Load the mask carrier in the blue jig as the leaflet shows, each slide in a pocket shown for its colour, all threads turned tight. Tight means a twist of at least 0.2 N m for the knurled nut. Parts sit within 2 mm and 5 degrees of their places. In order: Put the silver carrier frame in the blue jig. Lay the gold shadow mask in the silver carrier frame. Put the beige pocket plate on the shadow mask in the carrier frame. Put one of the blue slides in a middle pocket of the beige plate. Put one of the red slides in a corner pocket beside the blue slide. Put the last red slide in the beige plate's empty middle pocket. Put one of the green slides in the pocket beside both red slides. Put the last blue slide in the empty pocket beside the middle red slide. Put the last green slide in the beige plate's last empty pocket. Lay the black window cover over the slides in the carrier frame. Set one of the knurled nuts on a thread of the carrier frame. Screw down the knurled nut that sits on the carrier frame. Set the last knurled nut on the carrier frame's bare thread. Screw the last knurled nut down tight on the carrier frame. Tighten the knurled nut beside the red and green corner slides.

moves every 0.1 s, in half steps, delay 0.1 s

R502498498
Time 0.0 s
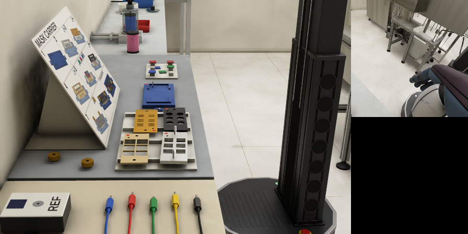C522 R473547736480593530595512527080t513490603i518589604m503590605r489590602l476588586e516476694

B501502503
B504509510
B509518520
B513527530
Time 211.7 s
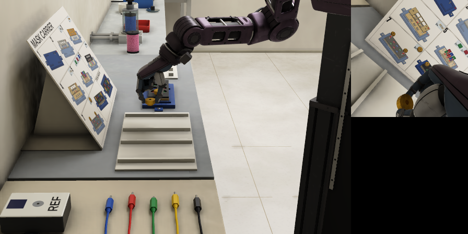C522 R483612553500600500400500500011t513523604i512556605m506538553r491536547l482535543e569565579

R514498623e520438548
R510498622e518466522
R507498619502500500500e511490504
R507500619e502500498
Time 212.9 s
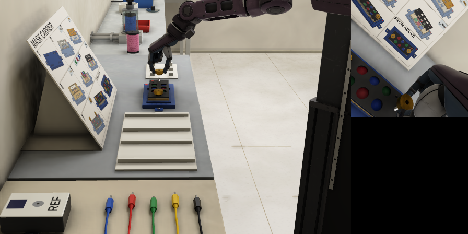C522 R487614618500600500400500498011t512523604i513556605m506538553r491536547l482535543e567552591

hold
hold
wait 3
R497498493
hold
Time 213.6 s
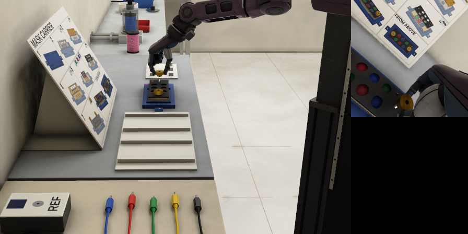C522 R487614618500600501400500498011t512523604i513556605m506538553r491536547l482535543e567552590

hold
hold
R500504498
R502508498
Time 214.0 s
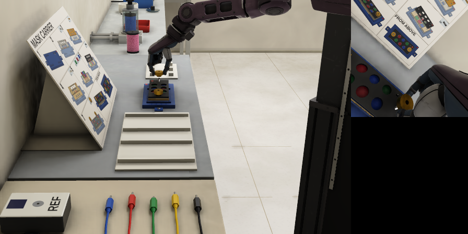C522 R487615617500600501400500498011t512523604i513556605m506538553r491536547l482535543e567552590

R501510496
R501510496
R500508498
R500508498
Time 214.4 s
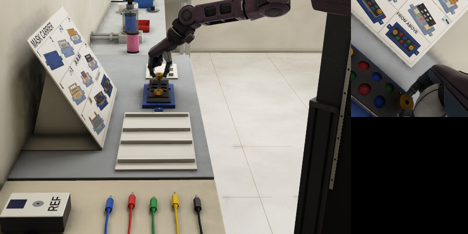C522 R487617617500600500400500498011t512523604i513556605m506538553r491536547l482535543e566553590

hold
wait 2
Rt501504499i501496499m500500501r500500501l500500501
Rt500496500i500504500m500500502
Rt498495500i501504500r500499502l500499502
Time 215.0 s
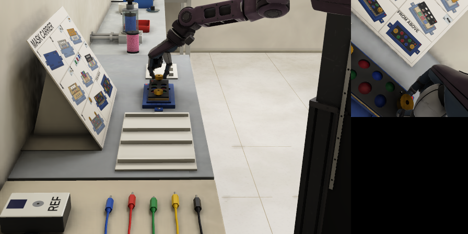C522 R487618618500600501400500498011t512523604i513556605m506538553r491536548l482535543e565554589

Rt493497500i506502500m500500502r500499502
Rt488502500i512498500m500500502l501499502
Rt486506500i513494500m500500502r500500502
Rt490508500i509493500
